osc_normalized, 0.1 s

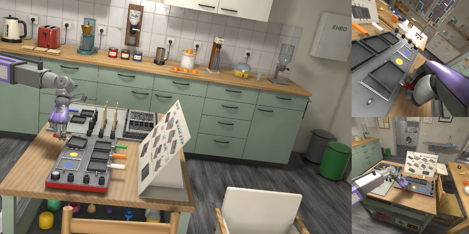R 531 -463 928, 6 -1 -100, -26 -97 0, 11, tips 14 37 121, 23 64 122, 5 61 122, -8 29 64, -17 30 57. Base. Camera 460 -1836 1580, 36 87 -34, 93 -32 17

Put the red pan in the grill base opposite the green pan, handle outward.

[0.004, 0.002, -0.006, -0.027, -0.022, 0.042, 1.00, 0.000, 0.000, 0.000, 0.000, 0.000, 0.000, 0.000, 0.000, 0.000, 0.000, 0.000, 0.000, 0.000, 0.000, 0.000, 0.000, 0.000, 0.000]
